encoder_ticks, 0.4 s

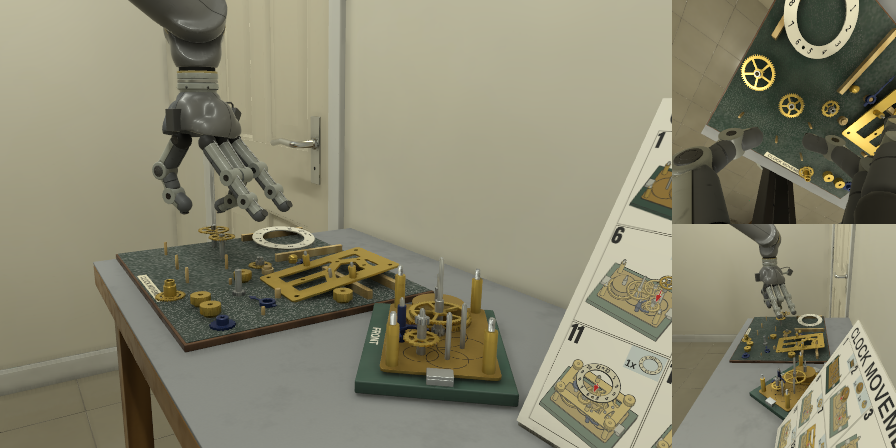R joints -80 60 -52 94 37 65 44, 481 413 95, 0 -1 -100, 59 -80 1, 49, tips 0 -39 164, 30 125 157, 0 33 160, -30 121 160. Torso joints 877. Base. Camera 267 -438 267, 45 86 -22, 89 -46 1
1139,2730,1459,3112,2472,2790,2549,49,0,-39,164,30,125,157,0,33,160,-30,121,160,877,0,0,2048

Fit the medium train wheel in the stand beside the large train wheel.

1185,2816,1467,2920,2441,2872,2627,47,0,-37,159,30,124,156,0,34,160,-30,122,159,878,0,0,2048
